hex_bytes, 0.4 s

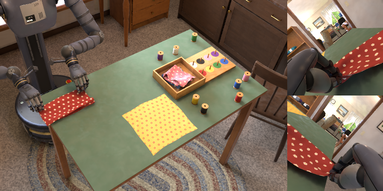R -456 1278 1016, 37 85 -38, 59 -53 -61, 0, tips 12 42 124, 17 51 125, 4 51 125, -13 47 122, -28 49 109. L -282 1279 1142, 24 85 -47, -40 53 75, 0, tips 15 -42 124, 21 -52 126, 4 -48 126, -13 -47 122, -28 -49 109. Base. Camera 1310, 3 75 66, 100 -4 0

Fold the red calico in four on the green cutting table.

7F58CB7698347FC80EFFF8008008008008008008008008008008008008008008007F173D75C7BC7F0803FFF800800800800800800800800800800800800800800800800800800
